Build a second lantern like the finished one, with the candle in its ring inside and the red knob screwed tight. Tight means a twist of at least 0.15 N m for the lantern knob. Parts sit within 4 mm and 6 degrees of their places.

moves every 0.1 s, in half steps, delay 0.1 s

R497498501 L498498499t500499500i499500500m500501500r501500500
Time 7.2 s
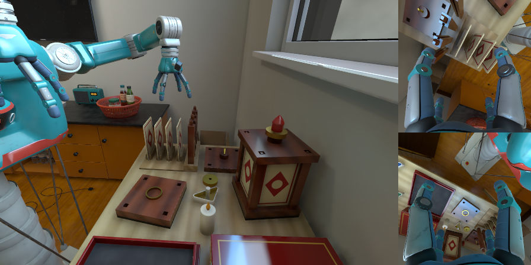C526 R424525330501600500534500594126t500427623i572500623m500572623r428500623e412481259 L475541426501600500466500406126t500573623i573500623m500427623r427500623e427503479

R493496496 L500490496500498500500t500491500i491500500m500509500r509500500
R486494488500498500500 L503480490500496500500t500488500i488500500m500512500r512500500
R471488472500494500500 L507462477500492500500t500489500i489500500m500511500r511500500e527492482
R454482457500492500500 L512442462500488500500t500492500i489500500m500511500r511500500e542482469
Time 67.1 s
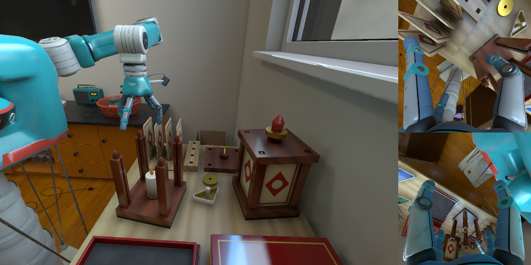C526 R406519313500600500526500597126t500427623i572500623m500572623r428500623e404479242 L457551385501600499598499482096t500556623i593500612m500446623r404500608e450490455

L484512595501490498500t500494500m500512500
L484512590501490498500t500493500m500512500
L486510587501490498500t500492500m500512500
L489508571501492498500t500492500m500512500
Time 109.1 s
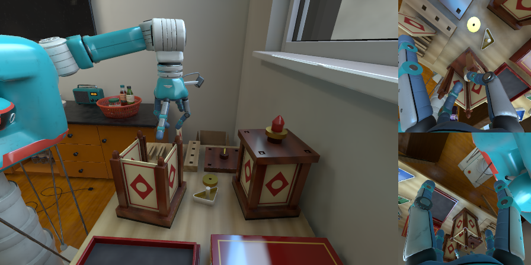C526 R406519313500600500526500597126t500427623i572500623m500572623r428500623e403479242 L483548370501600499599499484015t500514623i596500608m500486623r404500609e461492436

L496514603501492498500
L498516604500492500500
L498516604500492500500
L497514601501492498500
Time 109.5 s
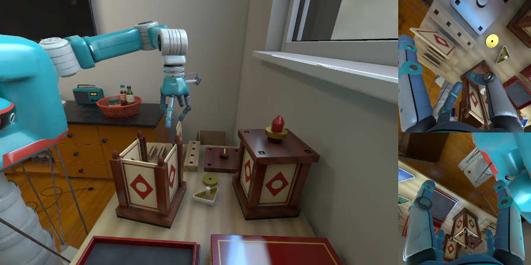C526 R406519313500600500526500597126t500427623i572500623m500572623r428500623e403479242 L483552393502600500599498490015t500514623i596500608m500486623r404500609e450493456

L497514592499494497500
L498512572500496500500
L498508548500496500500
L499506524
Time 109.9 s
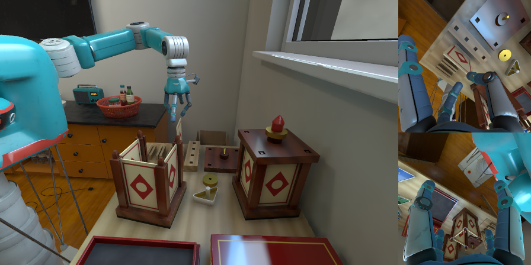C526 R406519314500600500526500597126t500427623i572500623m500572623r428500623e404479242 L482555411503600499600497494015t500514623i596500608m500486623r404500609e438493468

L497504510
L498502504
hold
hold
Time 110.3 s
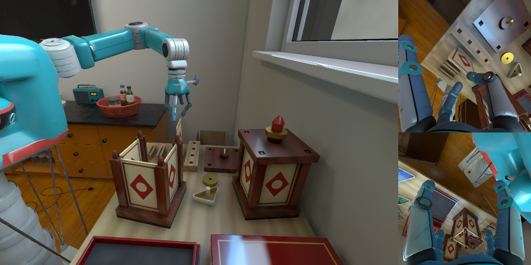C526 R406519313500600500526500597126t500427623i572500623m500572623r428500623e404479242 L482557414503600499600497495015t500514623i596500608m500486623r404500609e436493470

hold
hold
L498506499
L496518498
L496530500
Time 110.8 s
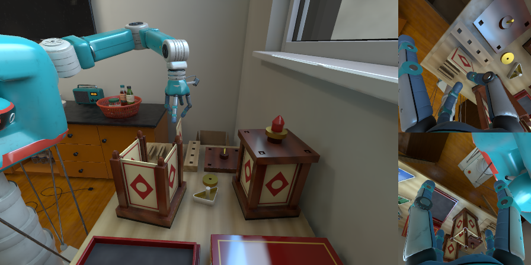C526 R406519313500600500526500597126t500427623i572500623m500572623r428500623e403479242 L482558413503600499600497495015t500514623i596500608m500486623r404500609e436493470

L496536500
L498530499
L500522500
L502512501
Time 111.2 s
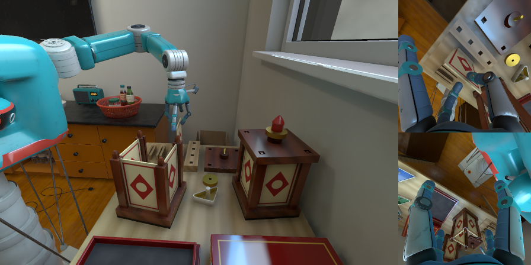C526 R406519313500600500526500597126t500427623i572500623m500572623r428500623e404479242 L482565413503600500600497495015t500514623i596500608m500486623r404500609e438495470

L504506500
hold
hold
Lt500496500m500503500
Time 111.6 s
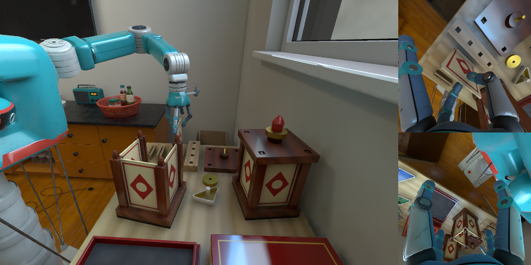C526 R406519313500600500526500597126t500427623i572500623m500572623r428500623e404479242 L483567413503600500600497495015t500514623i596500608m500486623r404500609e438496469

Lm500504500
Lt500495500
Lt500495500m500504500
Lt500496500m500504500
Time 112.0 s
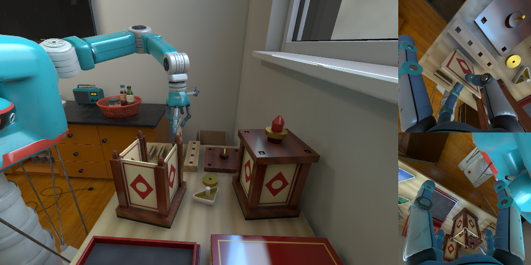C526 R406519313500600500526500597126t500427623i572500623m500572623r428500623e404479242 L483567413503600500600497495007t500510623i596500608m500489623r404500609e438496469

Lt500495500m500504500
Lt500495500m500505500
Lt500498500m500503500
Lt500493495i498500502m500512493r501500501
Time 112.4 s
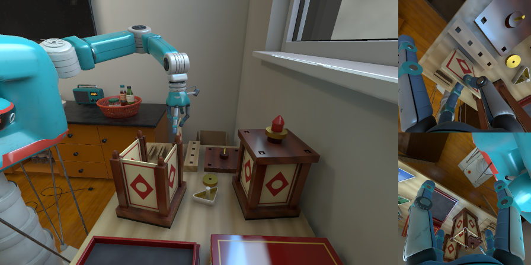C526 R406519313500600500526500597126t500427623i572500623m500572623r428500623e404479242 L483567413503600499600497495000t500505624i596500608m500492624r404500609e438496469

Lt500485489i495500504m500523483r503500503
Lt500479483i495500504m500530474r505500504
Li495500504m500528476r506500505
Lt500480485i495500504r505500504
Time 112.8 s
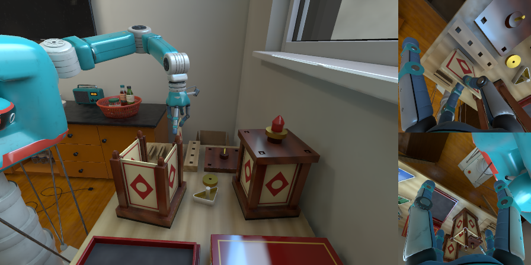C526 R406519313500600500526500597126t500427623i572500623m500572623r428500623e404479242 L483567413503600500600497495000t500504622i592500612m500494622r408500612e438496469

Li495500504m500528477r505500504
Li494500504r505500504
L498494499i494500504
L498484499i494500504e499488497
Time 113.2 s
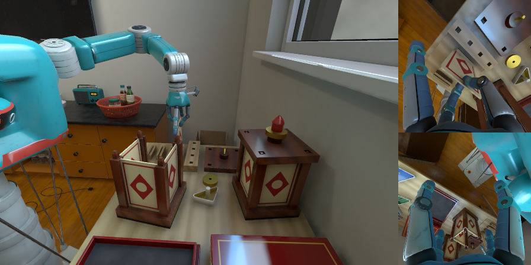C526 R406519313500600500526500597126t500427623i572500623m500572623r428500623e404479242 L483567413503600500600497495000t500504622i586500616m500494622r413500616e438496469

L499470502i494500503
L499452502
L498438499
L497422492500508500500t500481486i496500502
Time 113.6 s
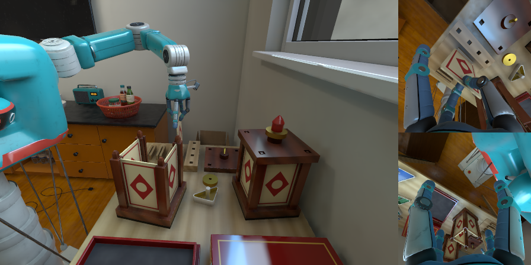C526 R406519313500600500526500597126t500427623i572500623m500572623r428500623e404479242 L483559413503600499600497495000t500504622i579500620m500494622r414500617e437493469

L496408485502516501500
L494412477502524501500
L493424470500532500500
L492440467500536500500
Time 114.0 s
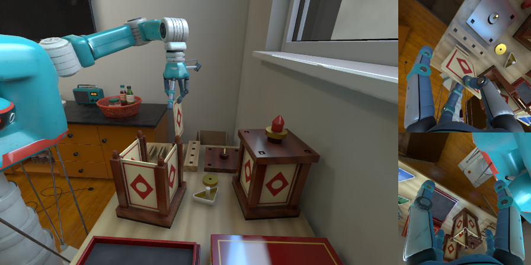C526 R406519313500600500526500597126t500427623i572500623m500572623r428500623e404479242 L482541409503600500598497481000t500504622i576500622m500494622r414500617e437489468

L492452467502538501500
L492462467502536501500
L493466465500536500500
L491468464500536500500
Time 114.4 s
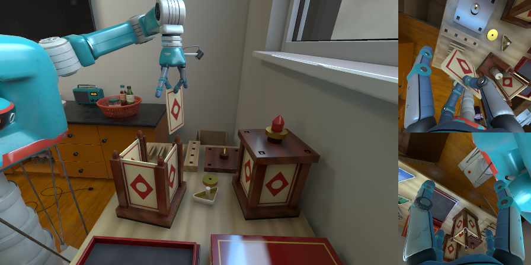C526 R406519313500600500526500597126t500427623i572500623m500572623r428500623e404479242 L480532402502600500589498454000t500504622i576500622m500494622r414500617e441487464

L490472466502536501500e516486477
L492476467502536501500
L492476467500536500500
L491478469500536500500
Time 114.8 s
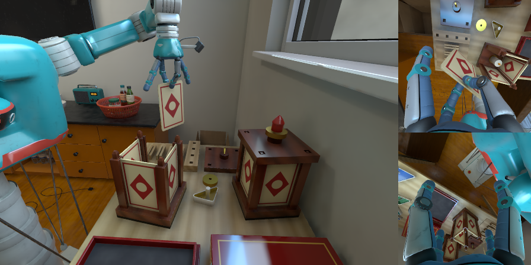C526 R406519313500600500526500597126t500427623i572500623m500572623r428500623e404479242 L479526394502600500573499431000t500504622i576500622m500494622r414500617e445485458

L489478468500536500500
L490478466500536500500
L490480466500536500500
L492482467500536500500
